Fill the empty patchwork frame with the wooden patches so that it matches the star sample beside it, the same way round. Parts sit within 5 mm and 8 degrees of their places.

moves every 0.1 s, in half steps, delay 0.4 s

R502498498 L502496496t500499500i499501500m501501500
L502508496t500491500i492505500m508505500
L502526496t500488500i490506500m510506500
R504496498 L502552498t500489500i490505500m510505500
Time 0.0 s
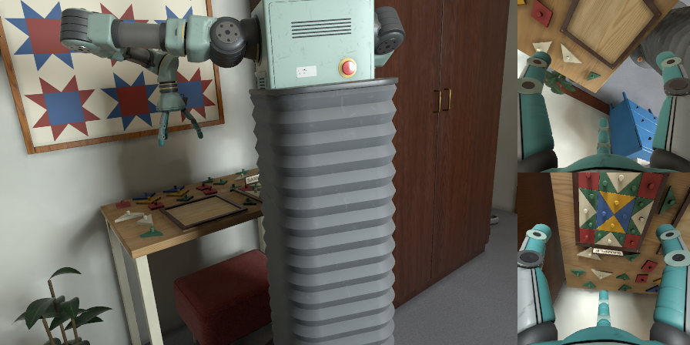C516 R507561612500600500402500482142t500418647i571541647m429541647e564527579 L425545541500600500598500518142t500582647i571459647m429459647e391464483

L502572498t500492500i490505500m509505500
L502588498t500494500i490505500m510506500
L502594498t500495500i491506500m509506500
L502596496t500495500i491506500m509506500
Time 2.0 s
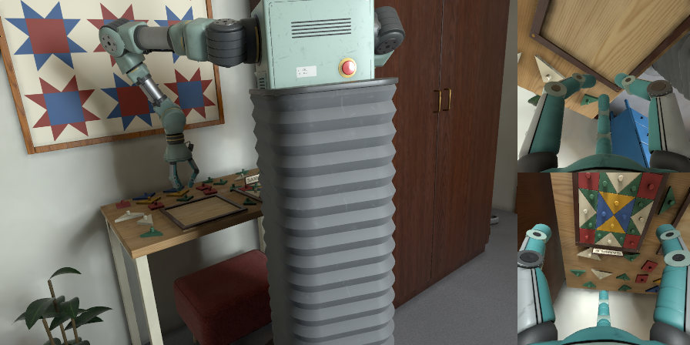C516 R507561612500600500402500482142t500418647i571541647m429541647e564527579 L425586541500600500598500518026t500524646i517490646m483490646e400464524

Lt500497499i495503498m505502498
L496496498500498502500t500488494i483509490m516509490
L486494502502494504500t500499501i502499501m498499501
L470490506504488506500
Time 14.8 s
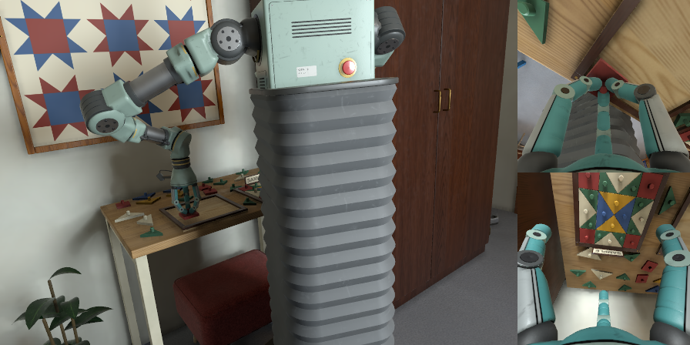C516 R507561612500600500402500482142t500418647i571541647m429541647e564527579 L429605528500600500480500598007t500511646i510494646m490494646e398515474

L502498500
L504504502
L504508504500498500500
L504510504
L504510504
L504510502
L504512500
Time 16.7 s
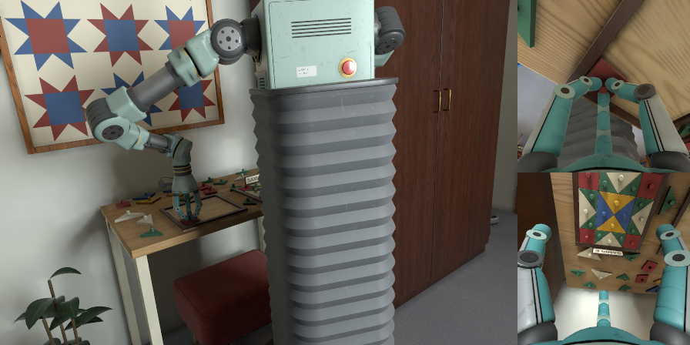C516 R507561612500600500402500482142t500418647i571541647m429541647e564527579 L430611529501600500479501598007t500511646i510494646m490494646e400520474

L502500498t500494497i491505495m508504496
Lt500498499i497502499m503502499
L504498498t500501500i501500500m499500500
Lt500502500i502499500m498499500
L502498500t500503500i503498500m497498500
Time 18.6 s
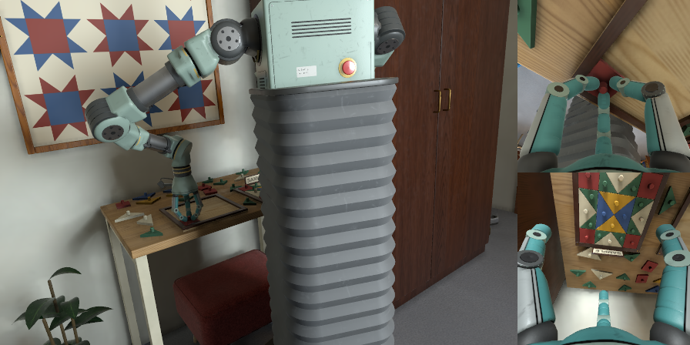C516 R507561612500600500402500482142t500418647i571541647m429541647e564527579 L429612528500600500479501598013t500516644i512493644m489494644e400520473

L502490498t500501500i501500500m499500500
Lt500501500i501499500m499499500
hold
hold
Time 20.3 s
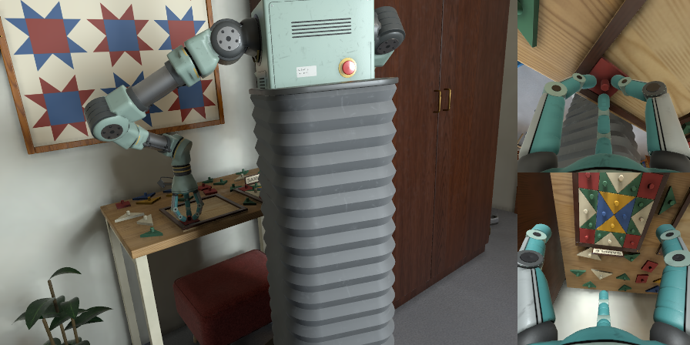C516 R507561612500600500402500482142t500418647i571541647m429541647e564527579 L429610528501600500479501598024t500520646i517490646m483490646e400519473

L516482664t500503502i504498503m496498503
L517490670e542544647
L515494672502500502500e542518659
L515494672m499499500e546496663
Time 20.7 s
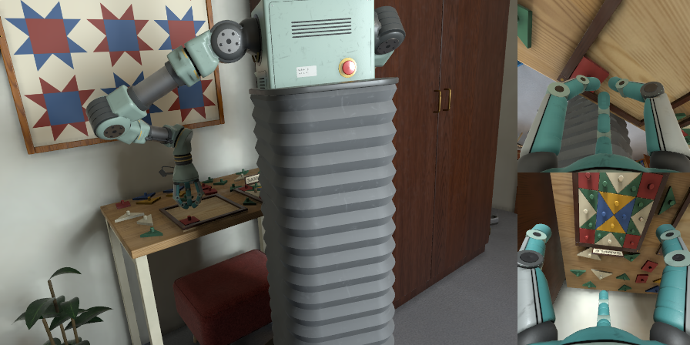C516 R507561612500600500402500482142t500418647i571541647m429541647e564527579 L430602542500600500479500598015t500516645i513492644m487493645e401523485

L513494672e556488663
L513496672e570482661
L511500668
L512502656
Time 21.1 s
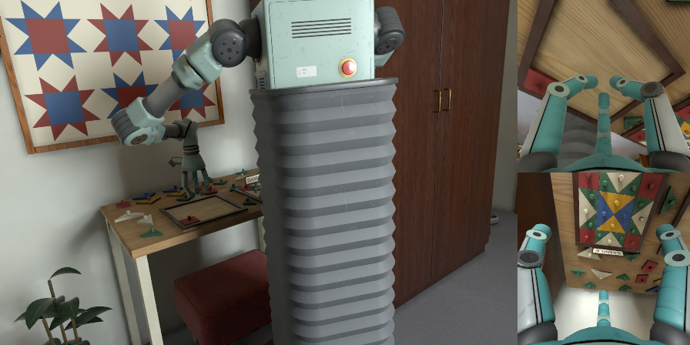C516 R507561612500600500402500482142t500418647i571541647m429541647e564527579 L432601567501600499479501598021t500518647i516491647m484491647e406528503

L510502626e594480621
L509502590e579480591
L503500550
hold
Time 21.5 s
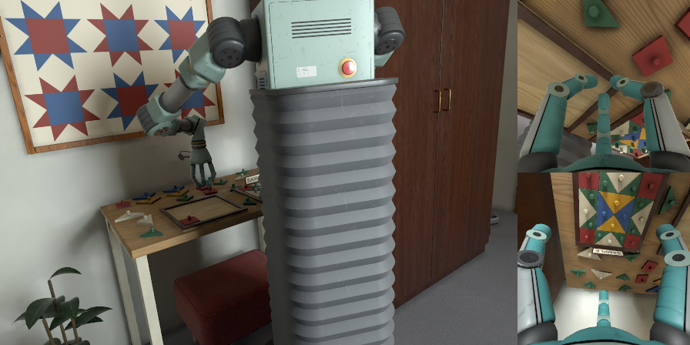C516 R507561612500600500402500482142t500418647i571541647m429541647e564527579 L434602596500600499479501598021t500519647i516491647m484491646e416526530

hold
hold
hold
hold
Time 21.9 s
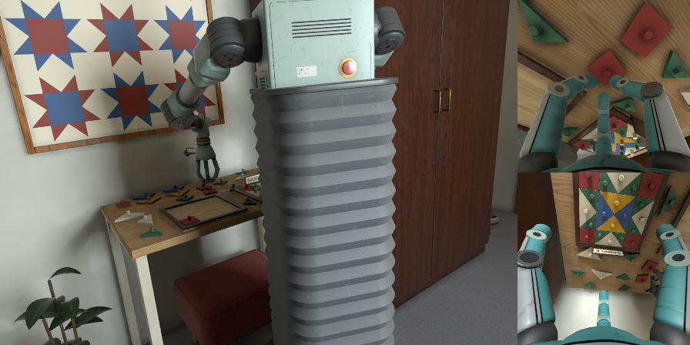C516 R507561612500600500402500482142t500418647i571541647m429541647e564527579 L435603614500600500479500598021t500519647i516491647m484491646e429523547

hold
hold
L504496496
hold
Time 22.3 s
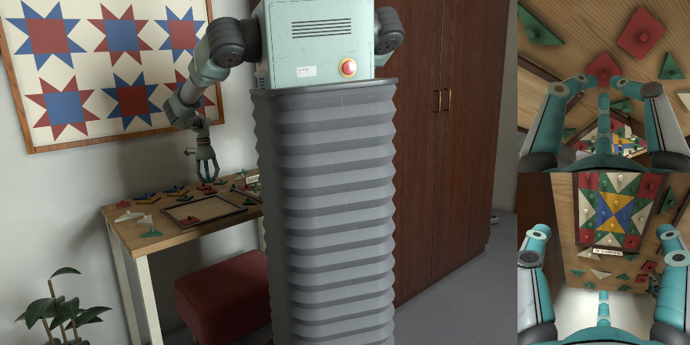C516 R507561612500600500402500482142t500418647i571541647m429541647e564527579 L435603615500600500479500598021t500519647i516491647m484491646e430523547

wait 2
L504514496
L504532496
L506546496
L504546498t500495500i495502500m503502500
L504534498i495503500m504502500
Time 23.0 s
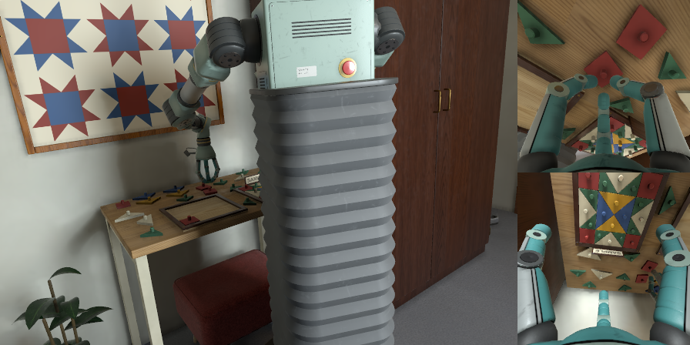C516 R507561612500600500402500482142t500418647i571541647m429541647e564527579 L435603615500600500479500598021t500519647i516491647m484491646e430523547

L502522496t500494499i495503499m504502500
L502510496t500494500i494503499m504502500
Li495503500m504503500
Lt500499499i499501499m501501499
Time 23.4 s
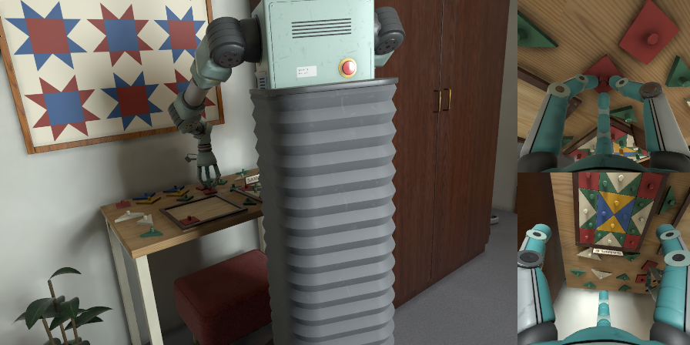C516 R507561612500600500402500482142t500418647i571541647m429541647e564527579 L436610615500600500479500598017t500516647i514492647m485491647e434526548

L504494496t500497497i495503496m506503496
L504480496t500493495i490505493m510505494
L504462496t500491496i489506494m511506494
L506444486t500492496
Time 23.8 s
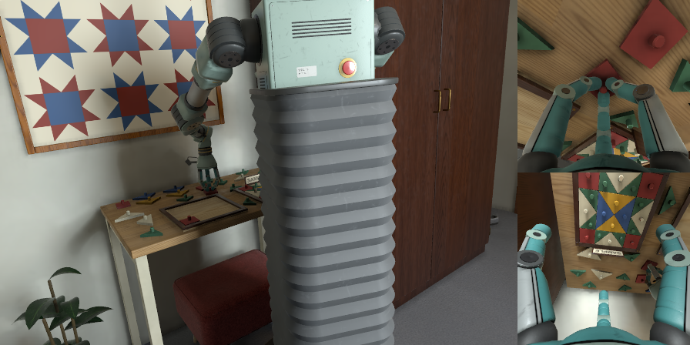C516 R507561612500600500402500482142t500418647i571541647m429541647e564527579 L436613615500600500479500598009t500512647i511494648m488493647e436527549

L514436468500498500500
L529444434500494500500
L543458403500490500500
L556476375500488500500
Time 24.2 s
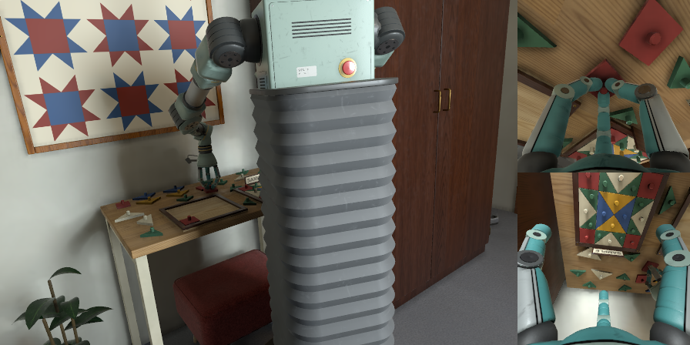C516 R507561612500600500402500482142t500418647i571541647m429541647e564527579 L436610615500600500479500598007t500511646i510495646m489493646e435526548

L562486363500486500500
L564494359498486500500e455522415
L566496359498486498500
L566500359498486498500
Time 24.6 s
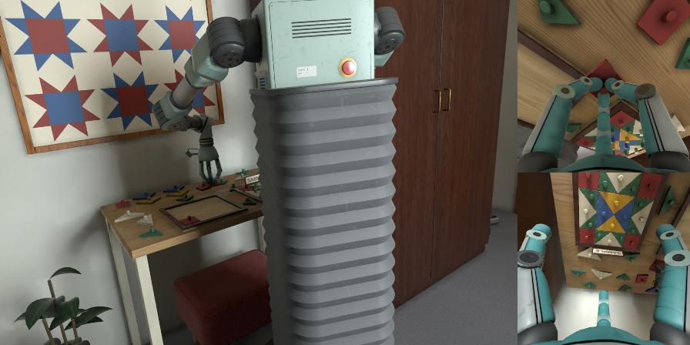C516 R507561612500600500402500482142t500418647i571541647m429541647e564527579 L440602604499600501475499597007t500511646i510495646m489493646e423524540

L564502359498486500500
L562508363498486500500
L558510371500486500500
L548510395500490498500e491508460
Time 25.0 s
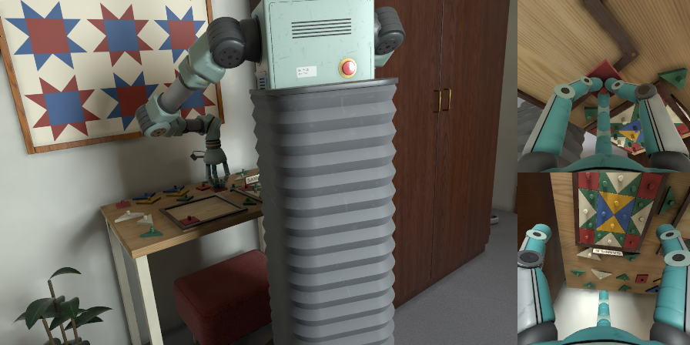C516 R507561612500600500402500482142t500418647i571541647m429541647e564527579 L451601581499600501467499595007t500511646i510495646m489493646e414527525

L535506421e490494482
L521502454498496500500e492490498
L510500480e498494504
hold
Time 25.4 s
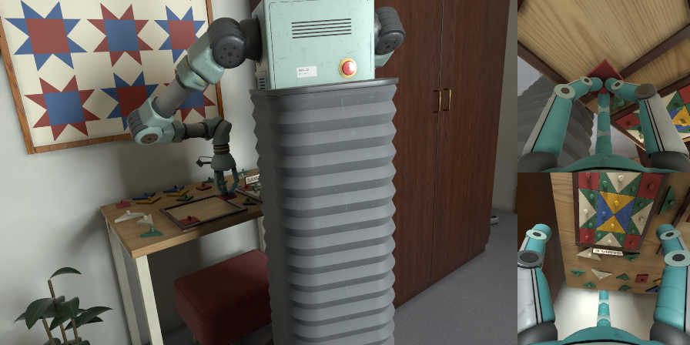C516 R507561612500600500402500482142t500418647i571541647m429541647e564527579 L461603558499600501460499592007t500511646i510495646m489493646e410530513

hold
hold
hold
hold
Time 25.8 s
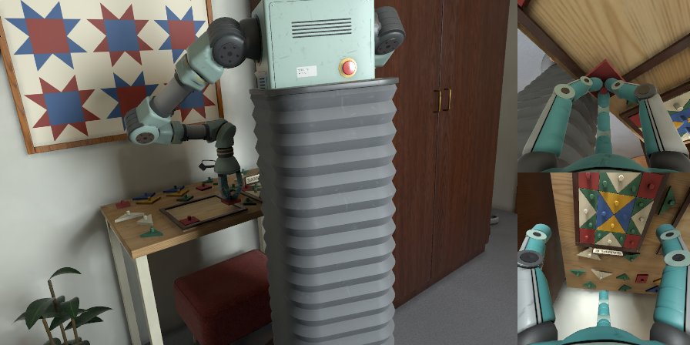C516 R507561612500600500402500482142t500418647i571541647m429541647e564527579 L464604551499600500457500590007t500511646i510495646m489493646e409529510

L502498500
L502498502
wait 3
L500506498500506500500
L498516498500510500500
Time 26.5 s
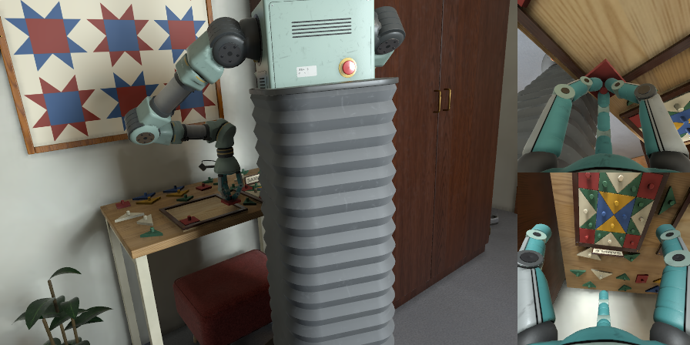C516 R507561612500600500402500482142t500418647i571541647m429541647e564527579 L464604551500600500457500591007t500511646i510495646m489493646e409529511

L498526498
L500526498
L502524498
L502518498502500500500
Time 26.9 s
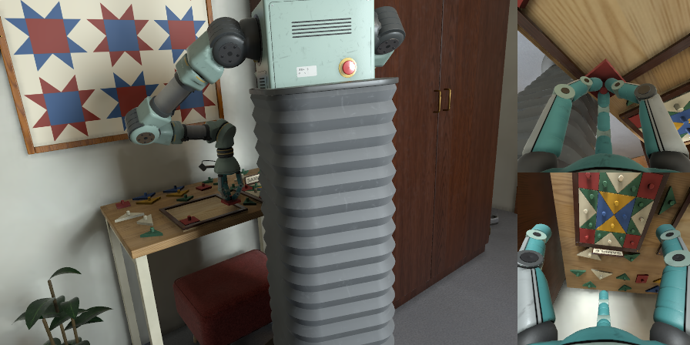C516 R507561612500600500402500482142t500418647i571541647m429541647e564527579 L464604551500600500459500591007t500511646i510495646m489493646e409529511

L504514498
L506508498e502502506
L506506498
L506504498
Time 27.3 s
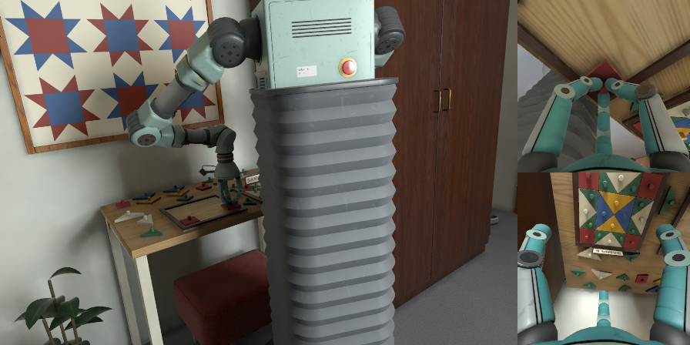C516 R507561612500600500402500482142t500418647i571541647m429541647e564527579 L463609551500600500462500592007t500511646i510495646m489493646e410531510

hold
hold
hold
L502496498t500495498i492504496m508505496
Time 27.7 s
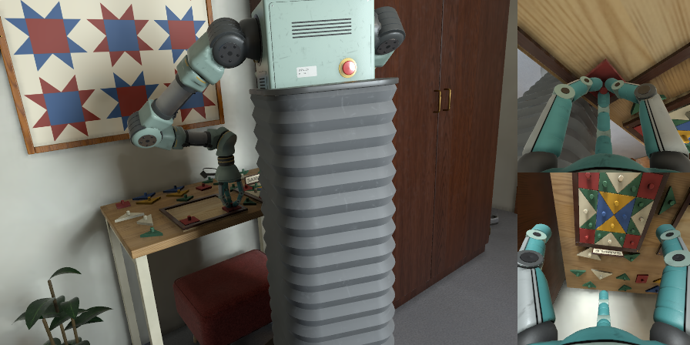C516 R507561612500600500402500482142t500418647i571541647m429541647e564527579 L464611551500600500461500592007t500511646i510495646m489493646e411532510

L502494498t500498499i497501499m503502499
Lt500501500i501500500m499500500
Lt500502500i502499500m498499500
Lt500503500i503498500m497498500
Lt500504500i503498500m497498500
Lt500504500i504497500
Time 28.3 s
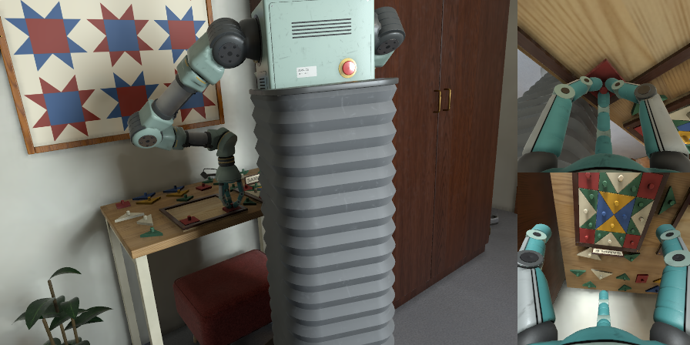C516 R507561612500600500402500482142t500418647i571541647m429541647e564527579 L464611551500600500461500592009t500512646i510494647m488493647e411532510

Lt500504500
hold
hold
Lm499500500
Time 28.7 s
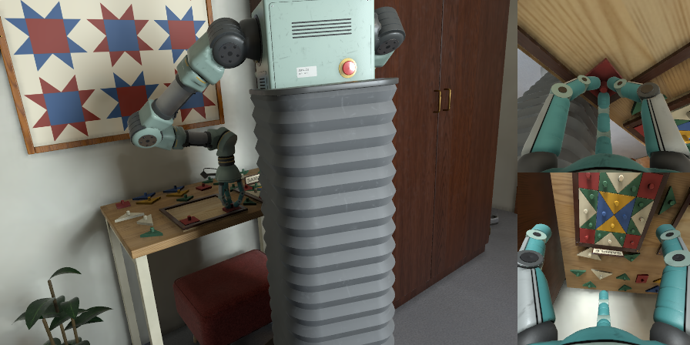C516 R507561612500600500402500482142t500418647i571541647m429541647e564527579 L464611551500600500461500592016t500516646i513493647m485491647e411532510

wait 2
L500482500
L494464500
L464448503500502500500
L428444505500504500500
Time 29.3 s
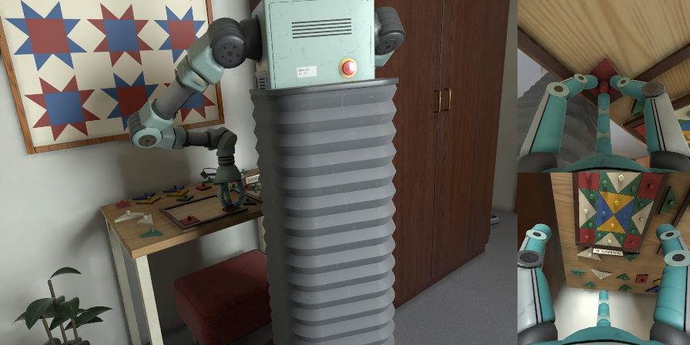C516 R507561612500600500402500482142t500418647i571541647m429541647e564527579 L464611551500600500461500592022t500519646i516491647m484491647e411532510

L384454508500506500500
L356470512500506500500
L338484514500506500500
L332492513500506500500
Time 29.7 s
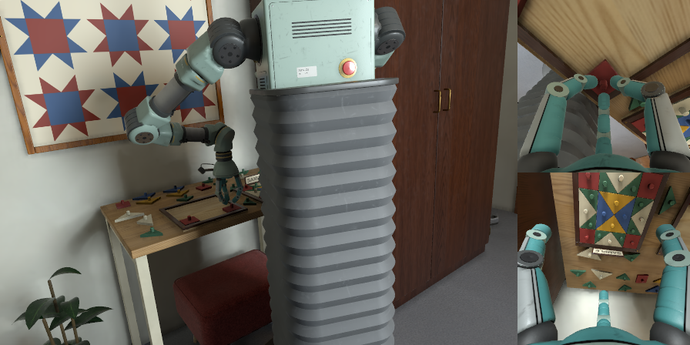C516 R507561612500600500402500482142t500418647i571541647m429541647e564527579 L461606551500600500462500592022t500519646i516491647m483491647e409529510

L332494513500506500500
L332496513500506500500
L332494515500506500500
L332496513500506500500
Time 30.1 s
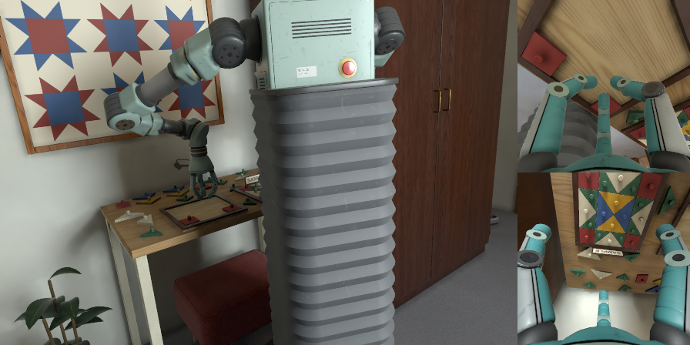C516 R507561612500600500402500482142t500418647i571541647m429541647e564527579 L433601554500600500466500594022t500519646i516491647m483491647e398514500

L332498513502506502500
L332500513502506502500
L338504514500508502500
L348504514
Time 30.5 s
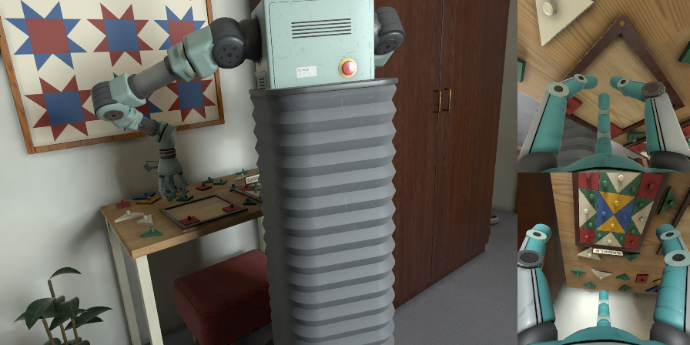C516 R507561612500600500402500482142t500418647i571541647m429541647e564527579 L405601557501600499469501595022t500519646i516491647m483491647e395508496

L378504510500506502500
L410502505
L450500501
L478498498
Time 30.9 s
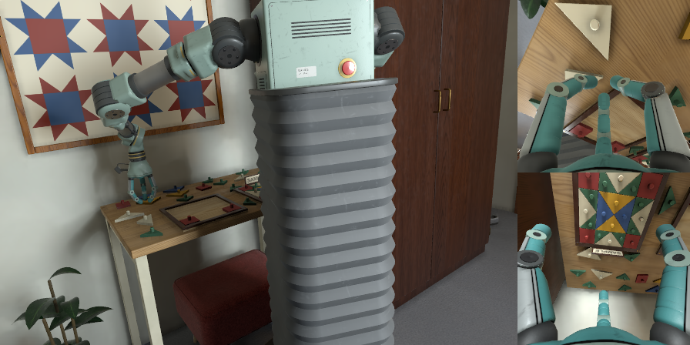C516 R507561612500600500402500482142t500418647i571541647m429541647e564527579 L380602559501600499472501596022t500519646i516491647m483491647e395508498

hold
hold
hold
hold
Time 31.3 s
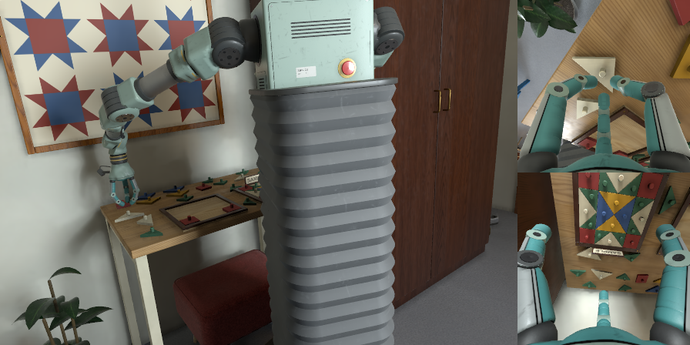C516 R507561612500600500402500482142t500418647i571541647m429541647e564527579 L365603560500600499474501596022t500519646i516491647m483491647e398511506

hold
hold
L506496496
hold
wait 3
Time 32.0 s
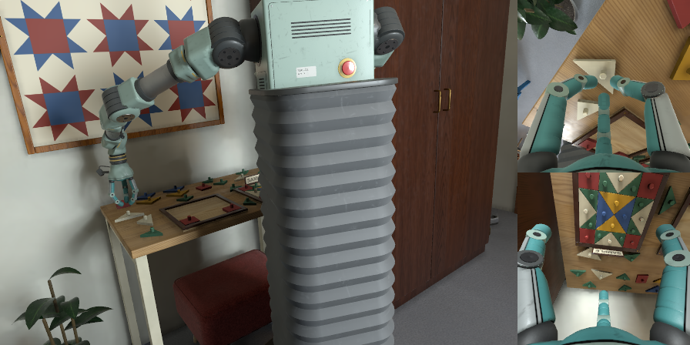C516 R507561612500600500402500482142t500418647i571541647m429541647e564527579 L364603560500600500474500597022t500519646i516491647m483491647e398511507

L502512498
L502530496
L504542496
L504544496t500496500i496502500m504502500
L504534498i496503500
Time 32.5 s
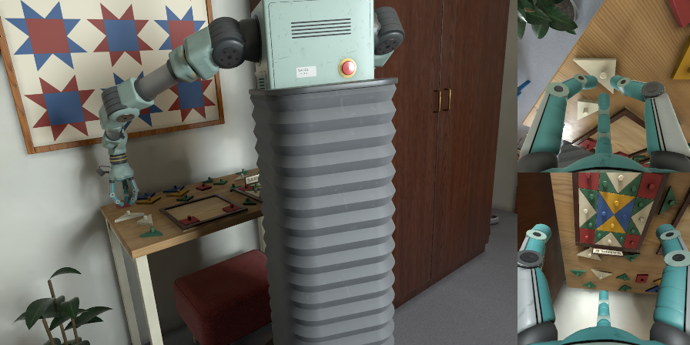C516 R507561612500600500402500482142t500418647i571541647m429541647e564527579 L365603560500600500474500597022t500519646i516491647m483491647e398511506

L504522498t500496500i496503500m505502500
Lt500496500i495503500m505502500
L504502498t500496500i495503500m505503500
Lt500496500i497501500m505503500
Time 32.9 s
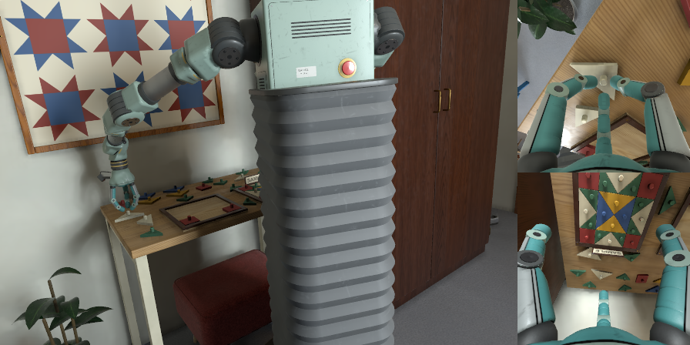C516 R507561612500600500402500482142t500418647i571541647m429541647e564527579 L364609560500600499474500597020t500518646i515491647m484491647e401516509

L504494496t500498499i496502498m504502498
L504480496t500495497i492505495m508505495
L506462496t500492495i488507492m512507492
L516444494
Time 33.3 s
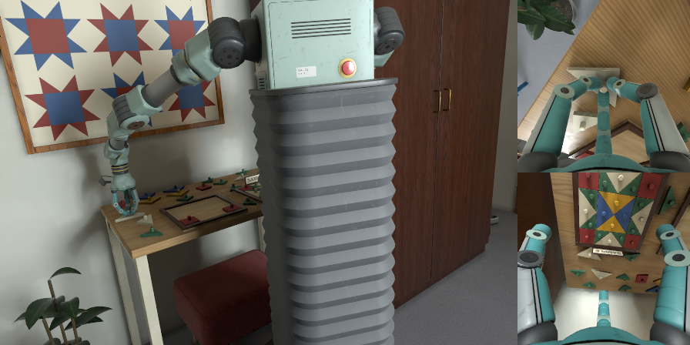C516 R507561612500600500402500482142t500418647i571541647m429541647e564527579 L364613560500600500474500597010t500513647i511494647m489493647e403518511

L534436491m511506493
L568444481i489505494
L602458472500498498500
L631474464
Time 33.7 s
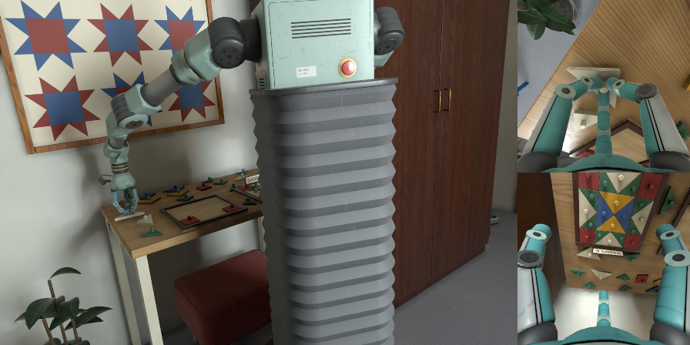C516 R507561612500600500402500482142t500418647i571541647m429541647e564527579 L364611560500600499474500597008t500513646i510495647m490494647e401516510

L647486460500496498500
L655492460
L659496460
L659496460500496498500
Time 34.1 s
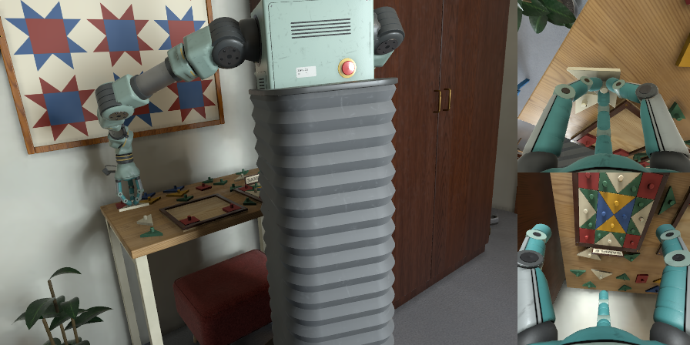C516 R507561612500600500402500482142t500418647i571541647m429541647e564527579 L373602558499600500474500596007t500512646i510495646m490494647e396508500

L657496458
L657498458502496498500
L657502458500496498500
L651506460e518544524
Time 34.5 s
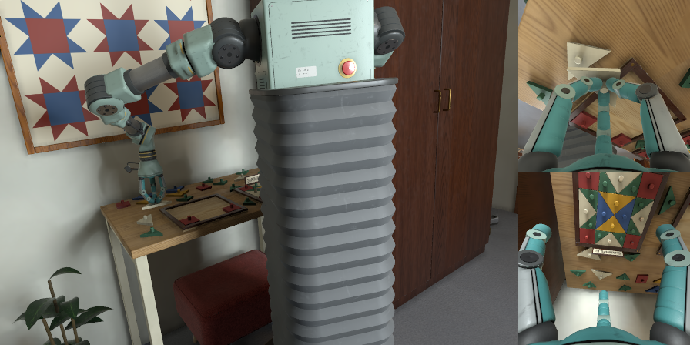C516 R507561612500600500402500482142t500418647i571541647m429541647e564527579 L398601551499600500472500596007t500512646i510495646m490494647e393504491

L643508464500496500500
L616508470
L588506477
L552504485
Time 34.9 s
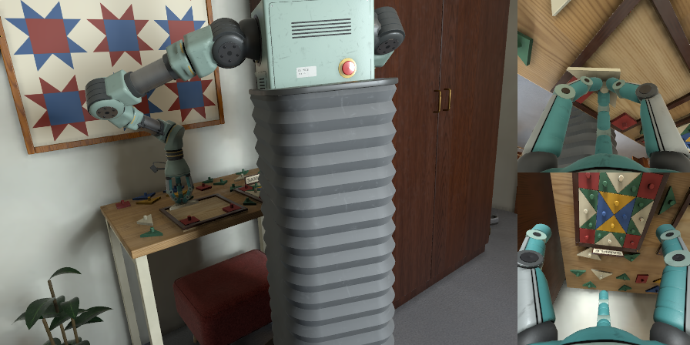C516 R507561612500600500402500482142t500418647i571541647m429541647e564527579 L427601544500600500470500595007t500512646i510495646m490494647e395510492

L526500492500500498500
hold
hold
hold
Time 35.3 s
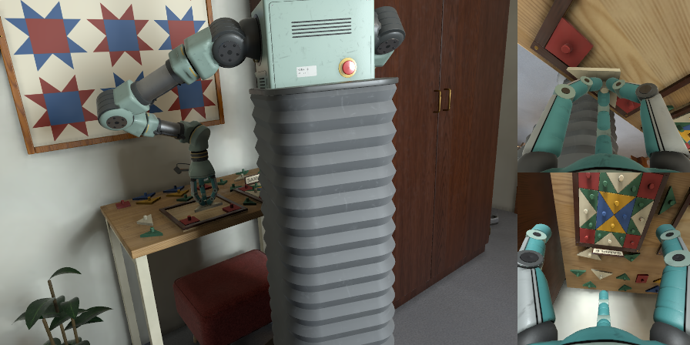C516 R507561612500600500402500482142t500418647i571541647m429541647e564527579 L445603540500600500469500595007t500512646i510495646m490494647e398516495

hold
hold
hold
L500498498
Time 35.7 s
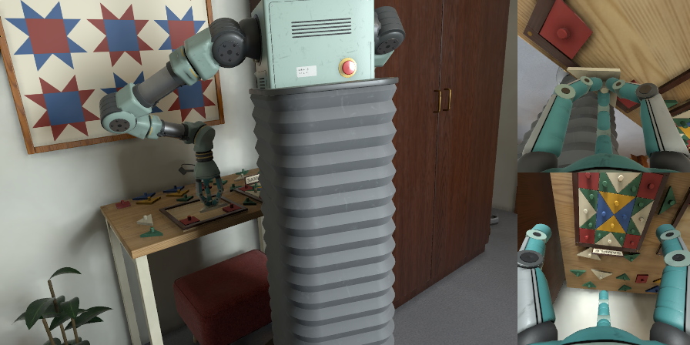C516 R507561612500600500402500482142t500418647i571541647m429541647e564527579 L448603539501600500469500595007t500512646i510495646m490494647e399517495

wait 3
L502510498500496502500
L502520498500494502500
L504528498
L502528498
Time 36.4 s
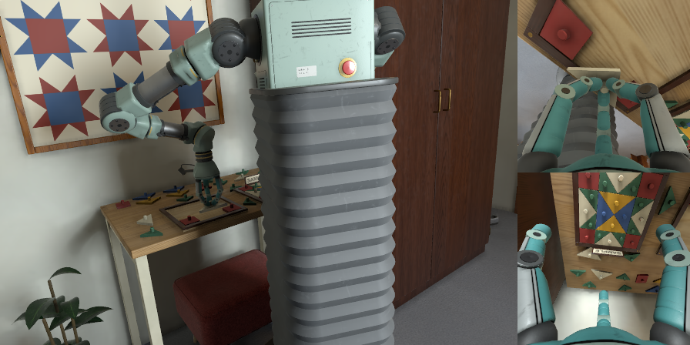C516 R507561612500600500402500482142t500418647i571541647m429541647e564527579 L447603539501600500469500595007t500512646i510495646m490494647e399517495

L502524498
L502520498
L502514498
L504510496
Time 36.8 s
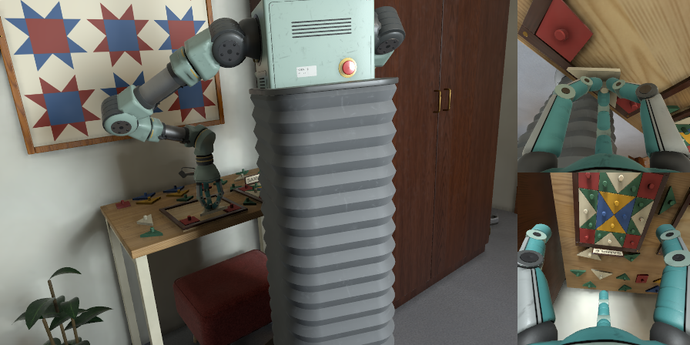C516 R507561612500600500402500482142t500418647i571541647m429541647e564527579 L447607539500600500466500594007t500512646i510495646m490494647e400519496

hold
L504502496
hold
hold
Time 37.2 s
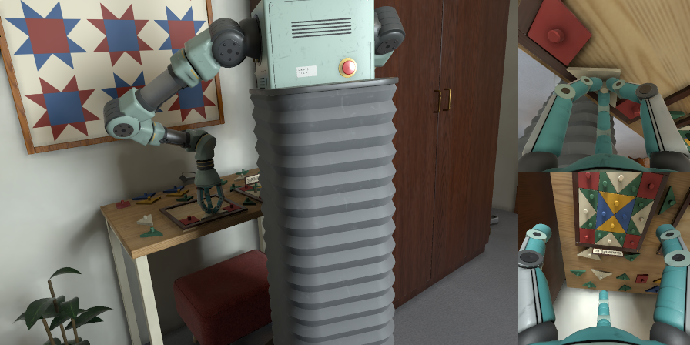C516 R507561612500600500402500482142t500418647i571541647m429541647e564527579 L447611539500600500466500594007t500512646i510495646m490494647e401521496

hold
Lt500495498i492504496m508505495
Lt500498499i497501498m503502498
Lt500501500i501500500m499500500
Lt500502500i502499500m498499500
